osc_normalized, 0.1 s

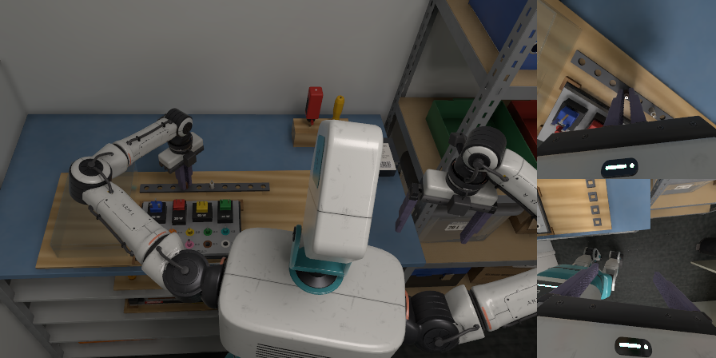R 240 -240 1213, 0 0 -100, 0 -100 0, 128. L 486 394 897, 0 0 -100, 85 -53 0, 13. Base. Camera -352 70 2030, 62 5 -78, 16 -98 7

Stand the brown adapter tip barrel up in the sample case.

[0.000, 0.000, 0.000, 0.000, 0.000, 0.000, -1.00, 0.000, 0.000, 0.000, 0.000, 0.000, 0.000, 0.99, 0.000, 0.000, 0.000]
